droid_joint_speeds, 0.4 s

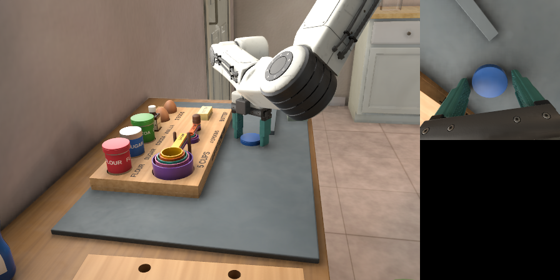R joints -60 47 114 116 -43 -92 -124, 596 -103 27, 0 0 -100, -87 50 0, 75. Torso joints 528. Base. Camera 502 810 436, 20 -89 -41, -98 -20 -4

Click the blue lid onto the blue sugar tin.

[0.00, 0.00, 0.00, 0.00, 0.00, 0.00, 0.00, 0.46, 0.000, 0.000, 0.000, 0.000]
